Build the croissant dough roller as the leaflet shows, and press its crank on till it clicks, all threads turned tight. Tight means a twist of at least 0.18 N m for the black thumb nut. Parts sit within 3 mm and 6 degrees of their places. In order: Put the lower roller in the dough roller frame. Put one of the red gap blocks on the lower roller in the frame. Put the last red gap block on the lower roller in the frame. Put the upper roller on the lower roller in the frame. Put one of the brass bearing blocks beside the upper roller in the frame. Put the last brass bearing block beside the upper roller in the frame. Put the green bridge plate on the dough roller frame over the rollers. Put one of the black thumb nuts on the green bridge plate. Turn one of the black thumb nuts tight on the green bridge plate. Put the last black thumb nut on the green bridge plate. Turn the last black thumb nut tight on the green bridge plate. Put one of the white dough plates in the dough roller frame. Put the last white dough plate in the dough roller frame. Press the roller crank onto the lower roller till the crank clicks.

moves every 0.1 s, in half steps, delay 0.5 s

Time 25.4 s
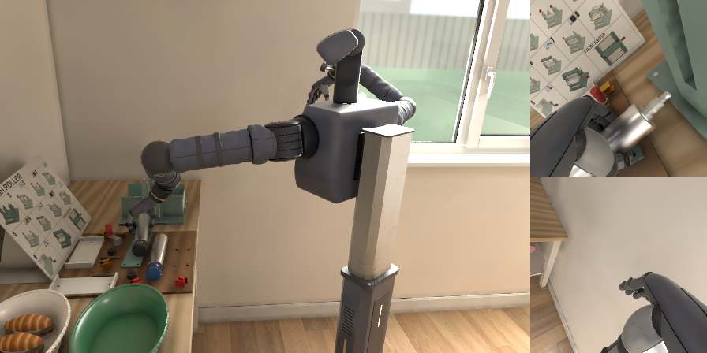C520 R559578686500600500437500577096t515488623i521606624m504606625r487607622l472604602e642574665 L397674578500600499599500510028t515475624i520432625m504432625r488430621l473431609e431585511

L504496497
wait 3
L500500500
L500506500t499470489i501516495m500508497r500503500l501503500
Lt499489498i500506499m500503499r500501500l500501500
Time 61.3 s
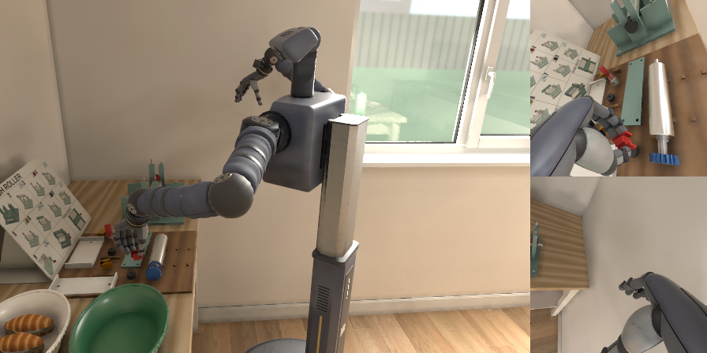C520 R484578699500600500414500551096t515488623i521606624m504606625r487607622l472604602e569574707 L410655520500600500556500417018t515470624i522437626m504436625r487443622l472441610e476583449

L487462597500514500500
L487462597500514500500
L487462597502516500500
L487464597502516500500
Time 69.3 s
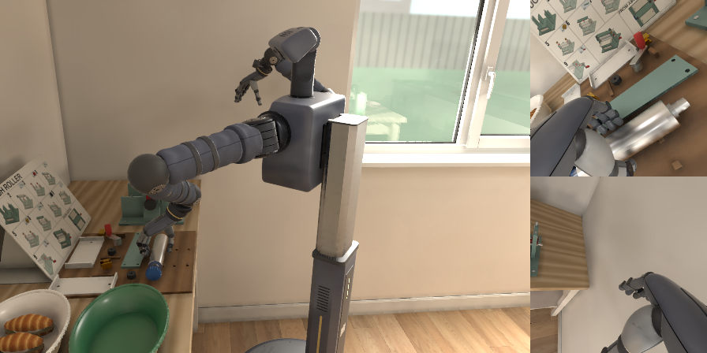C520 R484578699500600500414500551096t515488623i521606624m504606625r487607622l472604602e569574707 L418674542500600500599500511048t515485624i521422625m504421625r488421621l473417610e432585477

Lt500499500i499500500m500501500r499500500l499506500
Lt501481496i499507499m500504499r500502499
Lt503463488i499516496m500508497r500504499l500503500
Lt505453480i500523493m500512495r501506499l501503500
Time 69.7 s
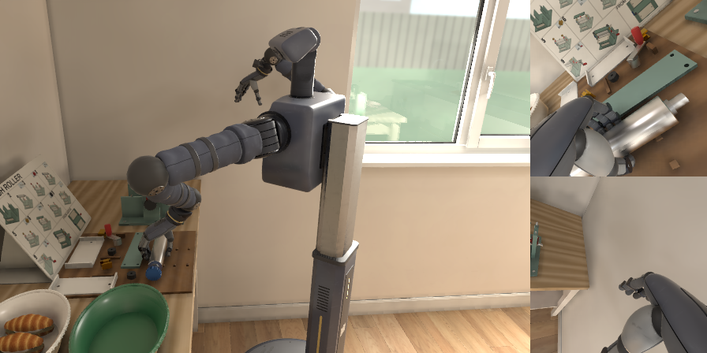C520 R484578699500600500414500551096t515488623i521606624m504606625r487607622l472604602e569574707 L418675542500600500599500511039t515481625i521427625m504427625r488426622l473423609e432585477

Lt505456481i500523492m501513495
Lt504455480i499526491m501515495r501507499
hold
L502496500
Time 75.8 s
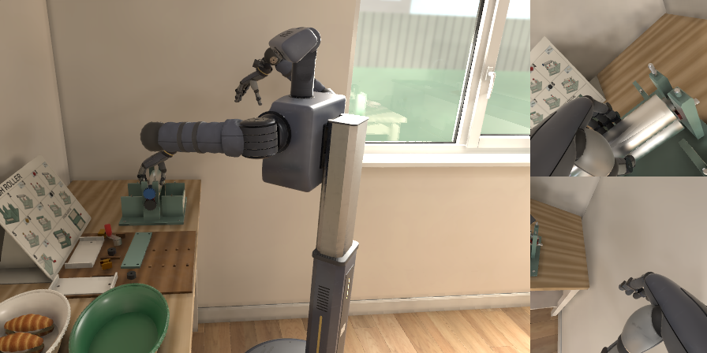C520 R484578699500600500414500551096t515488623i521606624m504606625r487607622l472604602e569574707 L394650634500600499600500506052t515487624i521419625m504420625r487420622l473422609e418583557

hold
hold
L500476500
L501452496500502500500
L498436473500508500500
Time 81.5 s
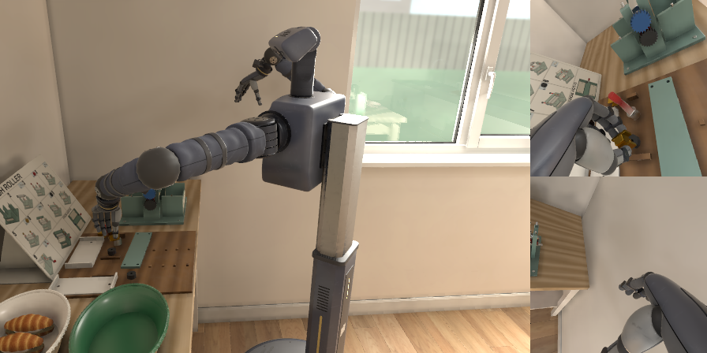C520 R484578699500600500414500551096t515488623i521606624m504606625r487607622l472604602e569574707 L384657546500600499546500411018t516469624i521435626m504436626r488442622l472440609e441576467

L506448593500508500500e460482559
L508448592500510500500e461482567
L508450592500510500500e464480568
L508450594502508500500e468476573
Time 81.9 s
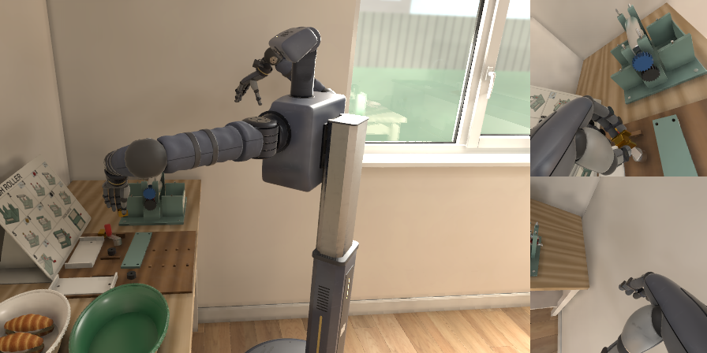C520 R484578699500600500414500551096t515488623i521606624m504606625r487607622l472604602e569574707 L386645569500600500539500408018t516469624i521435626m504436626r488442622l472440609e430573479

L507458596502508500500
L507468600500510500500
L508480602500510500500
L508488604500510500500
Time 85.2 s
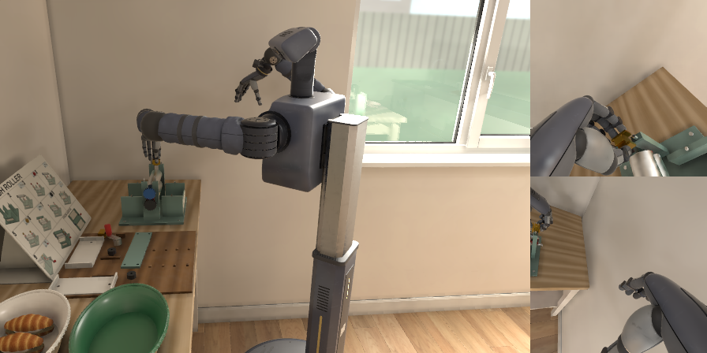C520 R484578699500600500414500551096t515488623i521606624m504606625r487607622l472604602e569574707 L392635659500600502516502401018t516469624i521436626m504437626r488442622l472440609e419576559

Lt501503500i500496500m500496500r500497499l500495500
Lt500506500i500495500m500495500r500490499l500490500
L500500500i500497500m500497499r501489499
Li500499500r500493500
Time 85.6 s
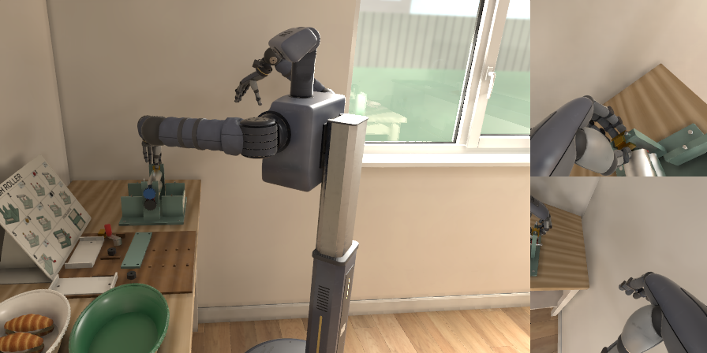C520 R484578699500600500414500551096t515488623i521606624m504606625r487607622l472604602e569574707 L392640659500600502515502401022t515471625i521434626m504434626r487439623l472438609e419579559

Lr500499500
L502488500
L502466500e498474502
L497448493
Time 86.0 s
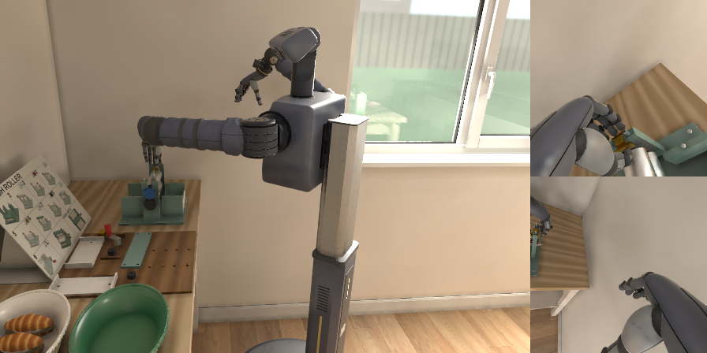C520 R484578699500600500414500551096t515488623i521606624m504606625r487607622l472604602e569574707 L392640659500600502516502401032t515476625i521429626m504429626r487429622l472429609e419579559

L494436482
L490444471
L488460469
L491478475
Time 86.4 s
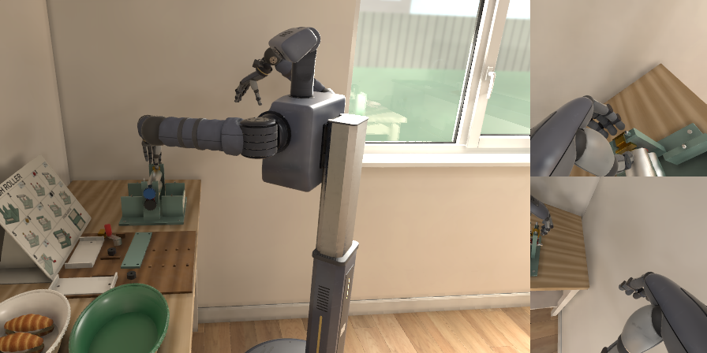C520 R484578699500600500414500551096t515488623i521606624m504606625r487607622l472604602e569574707 L392637659500600502516502401033t515477625i521429626m504429625r488428622l472427609e419577559

L496492489
hold
hold
hold
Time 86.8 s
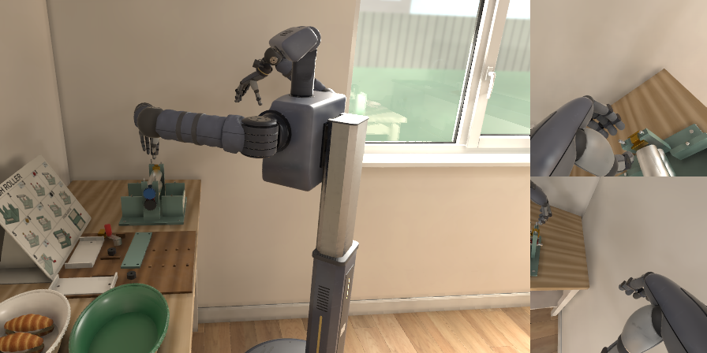C520 R484578699500600500414500551096t515488623i521606624m504606625r487607622l472604602e570574707 L390626654500600502516502401033t515477625i521429626m504429625r488428622l472427609e416570553

hold
Lt500504501i499495501m500504498r500502500
Lt500514502i498484502m501517487r501514493l501506499
Lt500526501i496473500m502526469r502529475l504521490
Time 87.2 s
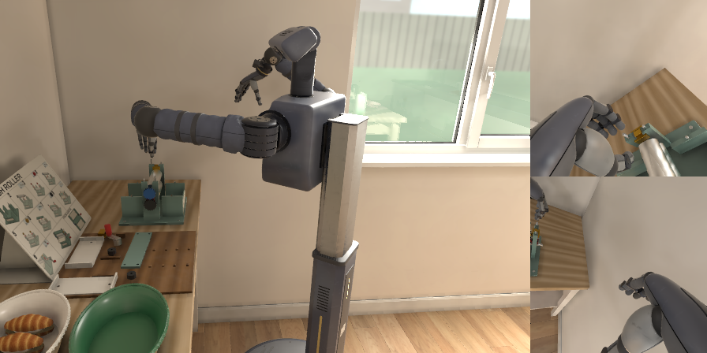C520 R484578699500600500414500551096t515488623i521606624m504606625r487607622l472604602e570574707 L390625652500600502516502401033t515477625i521429626m504429625r488428622l472427609e416570552

Lt500529498i495473497m502522460r502529455l507534469
Lt500520496i496483496m501509469r502516459l505525460
Lt500510497m501501481r501502473l502510465
Lr500499491l500501484
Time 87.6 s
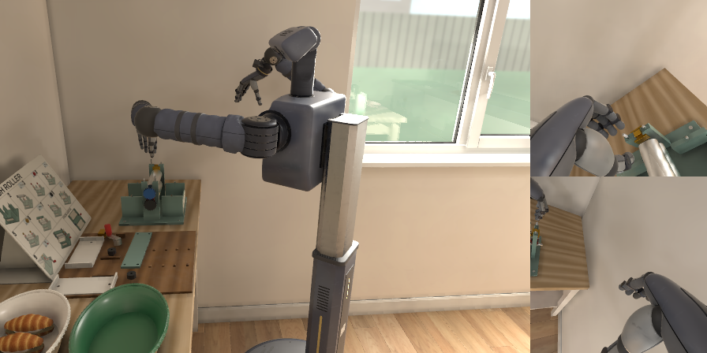C520 R484578699500600500414500551096t515488623i521606624m504606625r487607622l472604602e570574707 L390625652500600502516502401036t515480625i521426626m504432624r488430621l472427609e416570552

Lm500500496r500500498
Lr500500498l500500498
Ll501500498
hold
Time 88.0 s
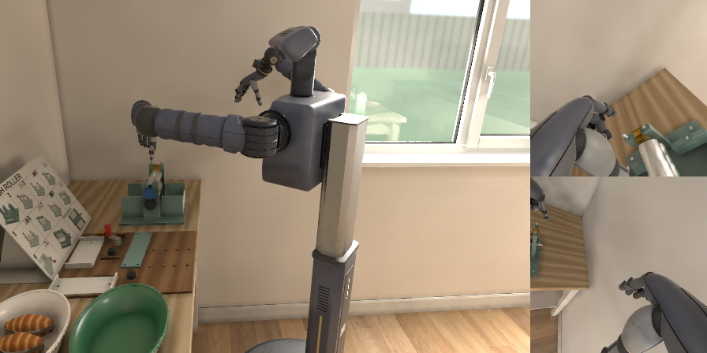C520 R484578699500600500414500551096t515488623i521606624m504606625r487607622l472604602e570574707 L390625652500600502516502401069t515511623i515395624m506457579r490461571l479462568e416570552

Lr500499499l500500498
hold
hold
Ll500499499
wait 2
L493500484498490502500t500486501i500508501
L487504466495480503500t500483501i500512501
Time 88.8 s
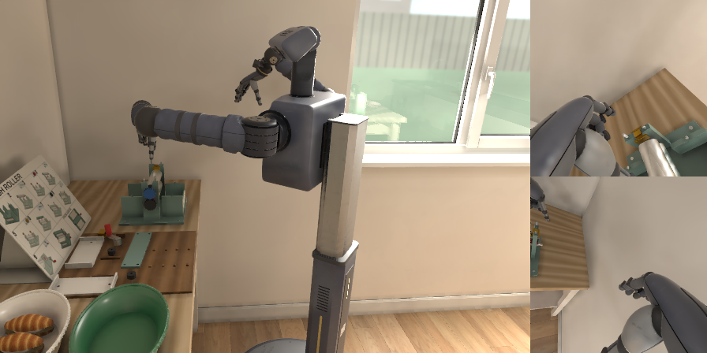C520 R484578699500600500414500551096t515488623i521606624m504606625r487607622l472604602e570574707 L390625652500600502516502401071t515512623i515395624m506457575r490459566l479461559e416570552

L482508453492474507500t500485501i500512501e495466466
L480512444490468506500t500486500i500507499
L478512444490466506500t500486500i500509499
L478514444490466508500t500488500i500510500
L478514444490466508500t500496500i500512500
L478514444490466506500t500498500i500505500e502476484
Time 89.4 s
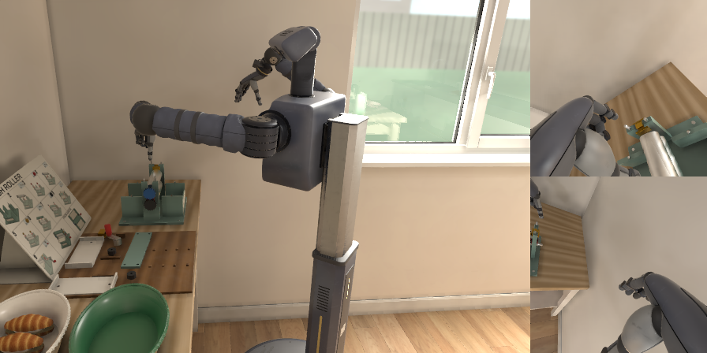C520 R484578699500600500414500551096t515488623i521606624m504606625r487607622l472604602e570574707 L387626646498600499528499404049t515496624i515408626m506457575r490459566l479461559e415566547

L478514444489466506500t500499500i500505500
L477514446488466508500t500498500i500504500
L479518446490466508500t500497499i500507499m500500499r500500499
L479522446490466506500t500499500i500502500r500501500
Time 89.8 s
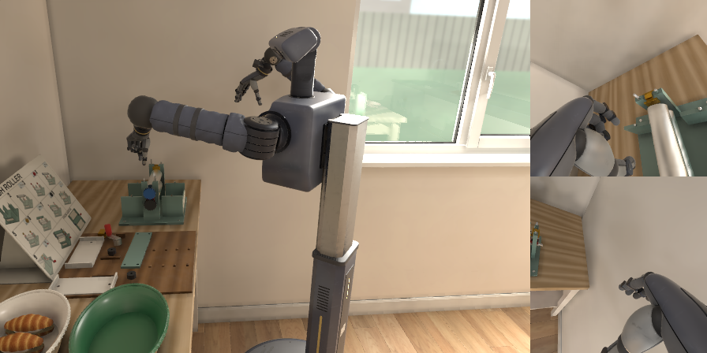C520 R484578699500600500414500551096t515488623i521606624m504606625r487607622l472604602e569574707 L382629633493599491552495414029t515483624i515420626m506457575r490459566l479461559e415560541

L478534444490466506500t500493499i500507499m500500499r500500499
L476544443490466508500t500501500i500499500m500500501r499500500e499506504
L476550443490466508500m500500501r499500500e497518505
L477550446490466508500t500503501e494536501
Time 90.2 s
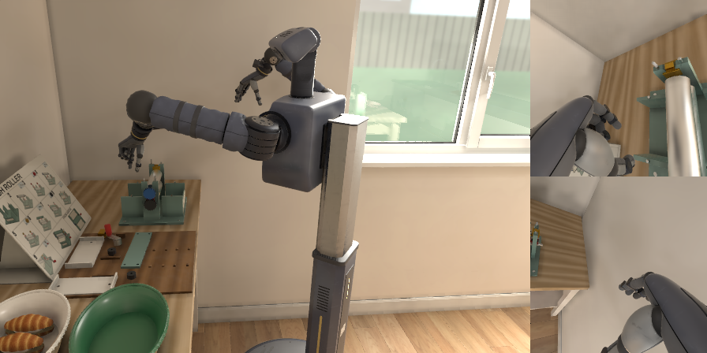C520 R484578699500600500414500551096t515488623i521606624m504606625r487607622l472604602e569574707 L377632621492598481572493431024t515481624i515426625m506457574r490459566l479461559e415557538

L478552444489466506500e494542501
L476552443489466506500r501500500
L476552443490466508500
L477552446490466508500e498550502
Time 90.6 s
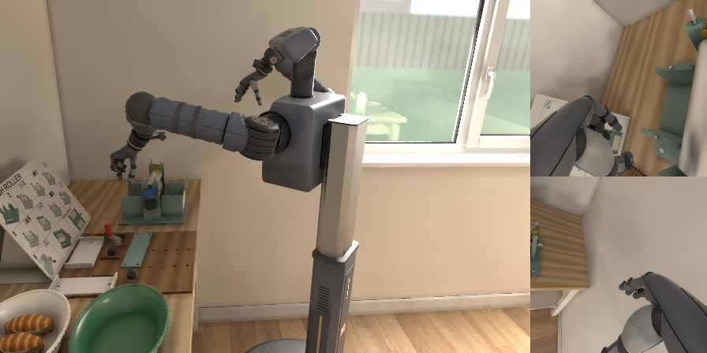C520 R484578699500600500414500551096t515488623i521606624m504606625r487607622l472604602e569574707 L373639610493596473586493450021t515478624i516428625m506457574r490460566l478461559e415558538

L477552446490466508500
L478552444490468508500
L481544455492474507500
L487534468495482503500
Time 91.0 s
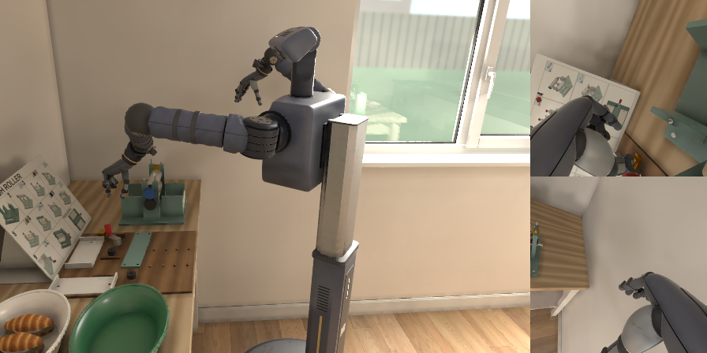C520 R484578699500600500414500551096t515488623i521606624m504606625r487607622l472604602e569574707 L367652595497593464597495478024t515481625i516426625m506457575r490460566l478461559e414568538

L493516484496490501500
L499504496
hold
hold
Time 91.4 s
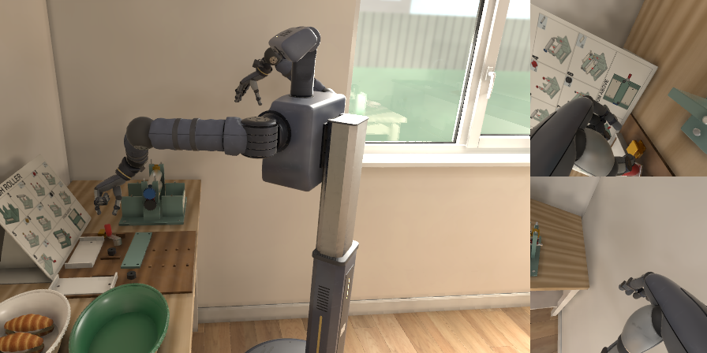C520 R484578699500600500414500551096t515488623i521606624m504606625r487607622l472604602e570574707 L362663584501590457600499501024t515480625i516426625m506457575r490460566l479461559e414578540

L502516492
L501530486502502500500
L502536484
L502534484t500495500i500503500
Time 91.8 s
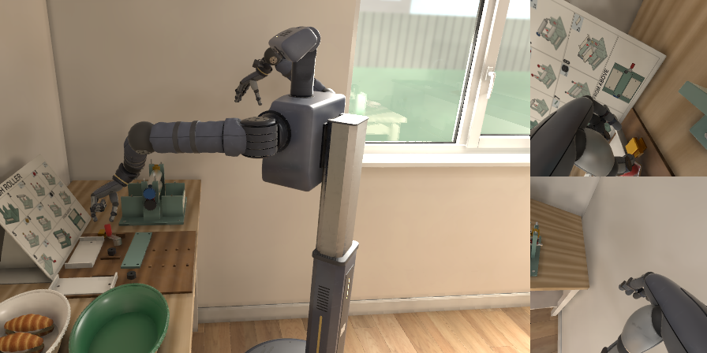C520 R484578699500600500414500551096t515488623i521606624m504606625r487607622l472604602e570574707 L362665582503590456600500506024t515480625i516426625m506457575r490460566l479461559e414580541

L502530484t500494500i500504500
L501524488
L499512494t500495500i500504500
Lt500495500
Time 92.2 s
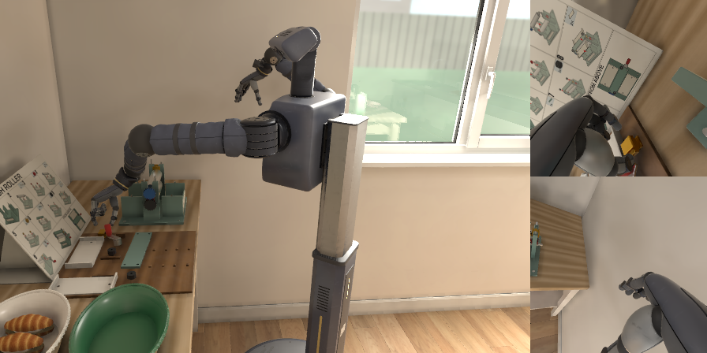C520 R484578699500600500414500551096t515488623i521606624m504606625r487607622l472604602e570574707 L362670580502590456600500505024t515480625i516426625m506457575r490460566l479461559e414582540

L500500500t500495500i500504500
Lt500496499
Lt501489496i501511497m500500497r500500498l500500498
Lt502482494i502518494r500500497l501500497
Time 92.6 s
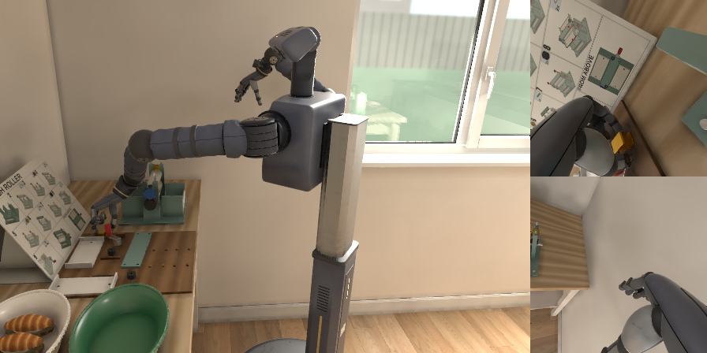C520 R484578699500600500414500551096t515488623i521606624m504606625r487607622l472604602e570574707 L362676577502590456600500505016t515474625i516430625m506457574r490460566l479461559e414585539

L500498500t502481494i503519494m500500497
L501484506m500500497r500500497l501499498
L499468514i502518495m500500497r500500497l500500498
L500456520m500500497l500500498
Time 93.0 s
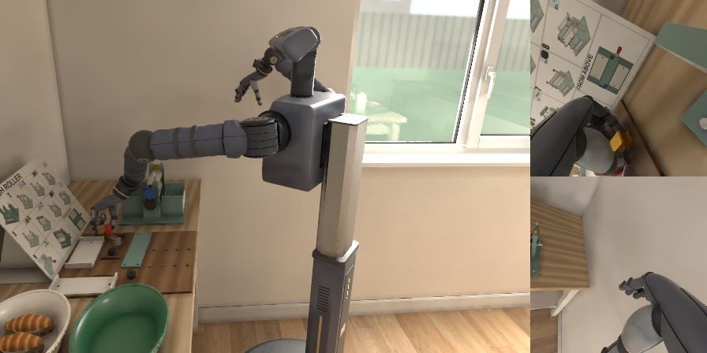C520 R484578699500600500414500551096t515488623i521606624m504606625r487607622l472604602e570574707 L362676577502590456600500505013t515472624i516431625m506457574r490460565l478461559e414585539

L501450523m500500497r500500497l500500498
L507442514504500501500
L516440502510500502500m500500497r500499497l500499498
L531448490520500500500
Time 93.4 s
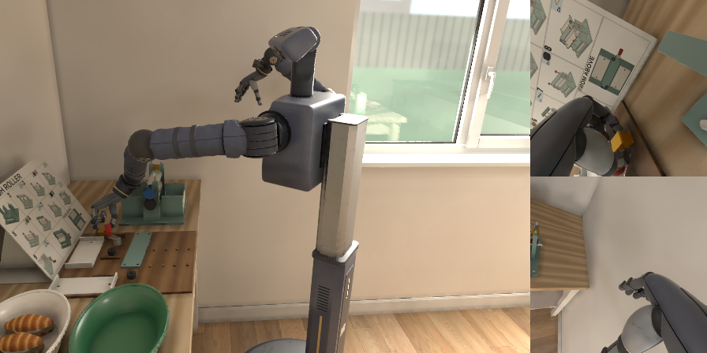C520 R484578699500600500414500551096t515488623i521606624m504606625r487607622l472604602e570574707 L362672578502590456600500505012t515472624i517432625m506457569r491460562l479460555e414584539

Re500500502 L544462487531500501500m500500497r499499498l500499498e497464420
L550478486536500502500e503478413
L554494487538500502500e509494414
L554508489539500500500m500498499r500498499l500499499e512506419
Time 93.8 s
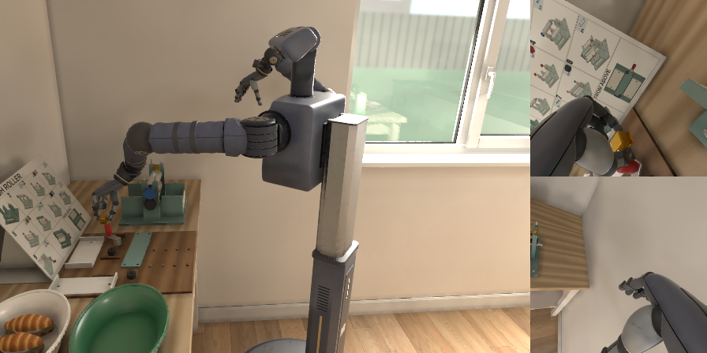C520 R484578699500600500414500551096t515488623i521606624m504606625r487607622l472604602e570574707 L363661582501591460600501505012t515472624i515432625m506457566r491460558l479460553e413577535

L554516489537500500500e517514424
L554516487537500500500e520520429
Re500500498 L554518487537500500500e522520429
L554518487538500502500
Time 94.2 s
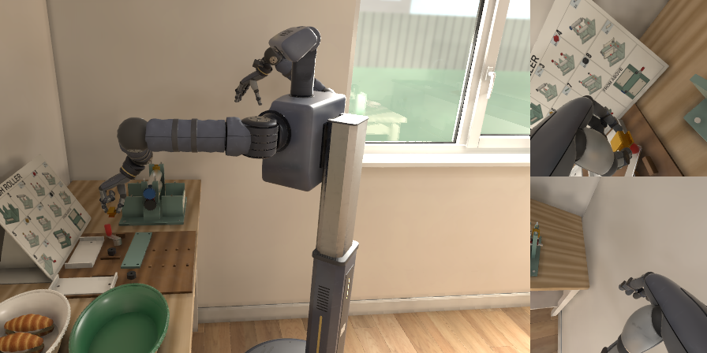C520 R484578699500600500414500551096t515488623i521606624m504606625r487607622l472604602e570574707 L374656580500599484600501505012t515472624i515432625m506457563r490459557l478459551e414572517

L556520488538500502500
L554520489537500500500
L554522489537500500500
L554520487538500502500
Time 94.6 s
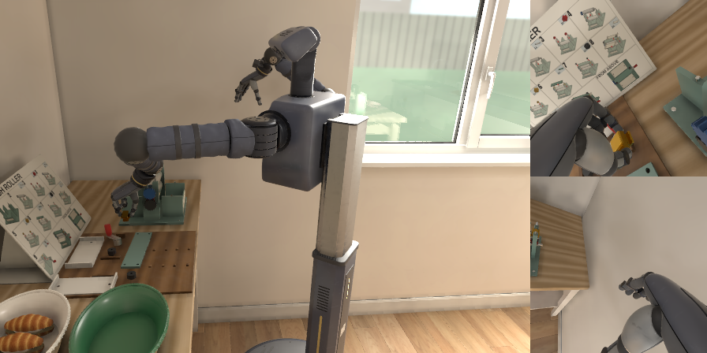C520 R484578699500600500414500551096t515488623i521606624m504606625r487607622l472604602e570574707 L385659579499599513600500505013t515472624i515432625m506455563r490457556l478458551e418576501

L552520487538500502500
L547518490534500501500
L543518491531502501500e524520475
L538516494526502502500
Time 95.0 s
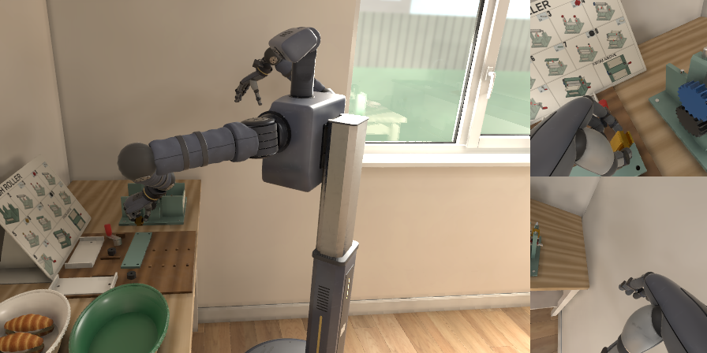C520 R484578699500600500414500551096t515488623i521606624m504606625r487607622l472604602e569574707 L397664577498592540600500505013t515472624i515432625m506455563r490457556l478458551e424583488

L534516495524500501500
L530518494522500501500e522528484
L526520493520500500500e524532485
L523524497516500502500e533544483
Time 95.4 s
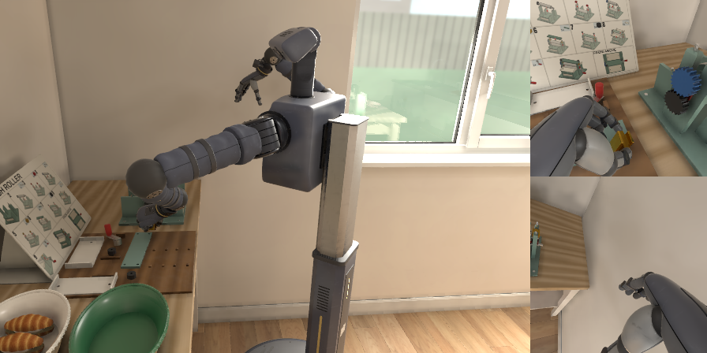C520 R484578699500600500414500551096t515488623i521606624m504606625r487607622l472604602e569574707 L408667576497578562600500505013t515472624i515432625m506455563r490457556l478458551e431589479

L517524498512500501500e539548480
L509516496e528530486
hold
hold
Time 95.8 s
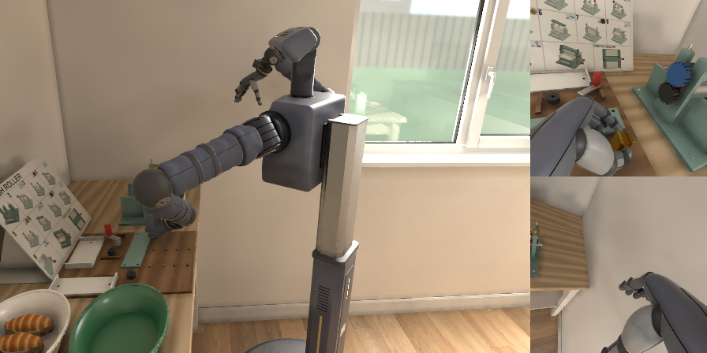C520 R484578699500600500414500551096t515488623i521606624m504606625r487607622l472604602e569574707 L415671575497567574600500505013t515472624i515432625m506455563r490457556l478458551e436594476

hold
hold
Lt501486496i502514496
Lt500495499i501505499
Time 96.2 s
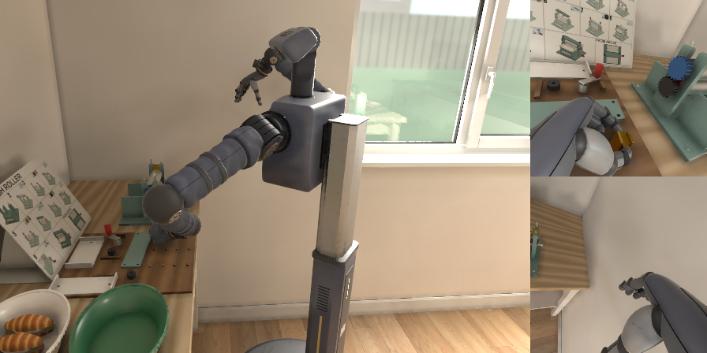C520 R484578699500600500414500551096t515488623i521606624m504606625r487607622l472604602e569574707 L417674575496563578600500505013t515472624i515432625m506455563r490457556l478458551e441601473

Lt500501500i500499500
Lt500502500i500498500
Lt500503500i500497500
Lt500504500i500496500
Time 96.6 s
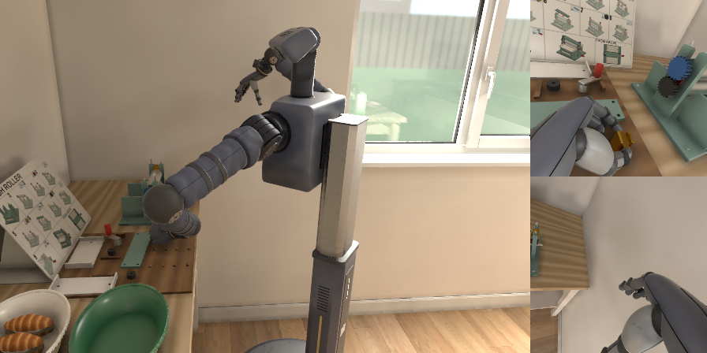C520 R484578699500600500414500551096t515488623i521606624m504606625r487607622l472604602e569574707 L417674575496563578600500505013t515472624i515432625m506455563r490457556l478458551e441601473

Lt500507500i500495500m500501505r500502504l500502504
Lm500502507r500501504l500501503
Lm500502507r500502507l501502506
Lm500500506l500500503
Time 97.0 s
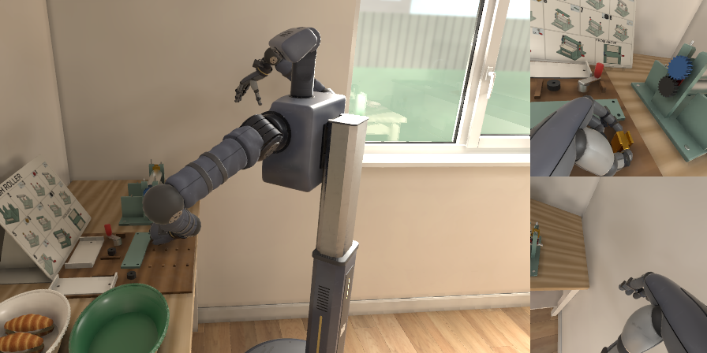C520 R484578699500600500414500551096t515488623i521606624m504606625r487607622l472604602e569574707 L417674575496563578600500505017t515474624i515430625m506455563r490457556l478458551e441601473

Lm500500505r500500503l500500503
Lr500500502l500500502
Lr500500502
Lr500500502
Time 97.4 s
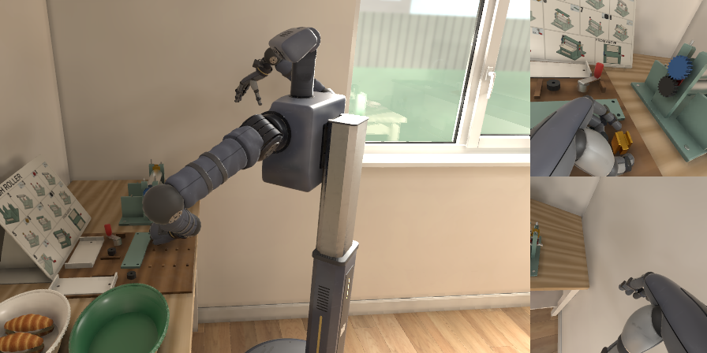C520 R484578699500600500414500551096t515488623i521606624m504606625r487607622l472604602e569574707 L417674575496563578600500505025t515481624i515425625m506457569r490459561l478460554e441601473

L501496496l501500501e510502492
L502484482r500500501
L503474466498500502500l500501501
L505472470494506507500l500501501
L505478485487512513500
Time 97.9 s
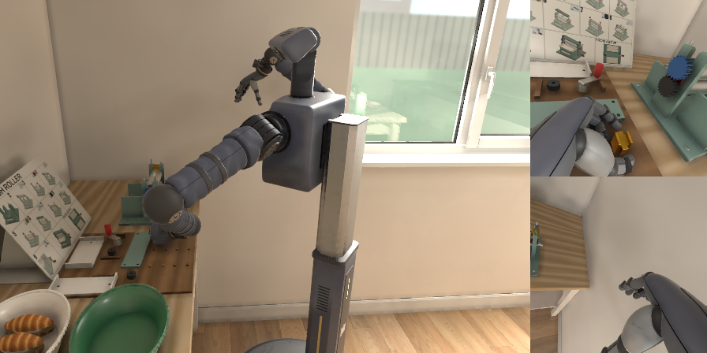C520 R484578699500600500414500551096t515488623i521606624m504606625r487607622l472604602e569574707 L417674575496563578600500505025t515481624i515425625m506457574r490460565l478460558e441601473

L505484497482516518500t500495500i500504500r500500499
L503490503479518520500t500499500i499501500r499500500
L503492505477520520500t500495499i500505499m500500499r500500499l500500499
L505492505475520521500t500502500i500499500m500500501r500500501l501500500
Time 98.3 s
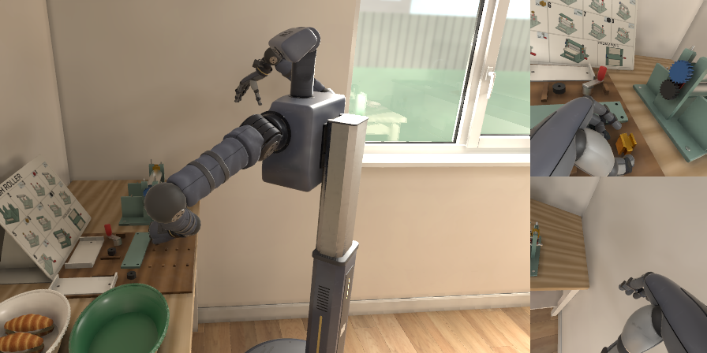C520 R484578699500600500414500551096t515488623i521606624m504606625r487607622l472604602e569574707 L417670570496564577600501504025t515481624i515425625m506457574r490460566l479461559e444596468

L507494504477520521500
L505494505477520521500m500500501
L505494507477520521500
L507494508477520521500
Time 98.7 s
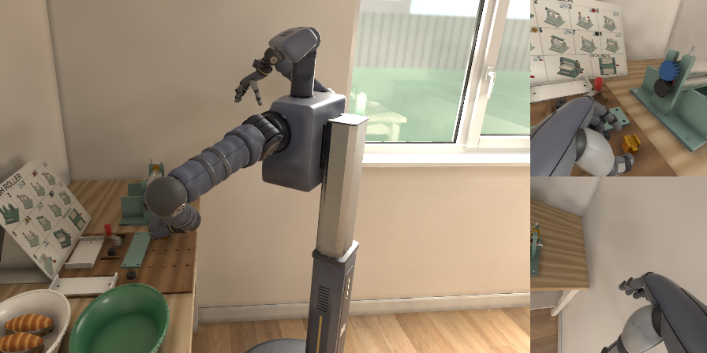C520 R484578699500600500414500551096t515488623i521606624m504606625r487607622l472604602e569574707 L418668569496573568599514491022t515479624i515427625m506457574r490460566l479461560e444593467

L507494508477520521500
L507496508477520521500
L507496508477520521500
L508496508477520521500
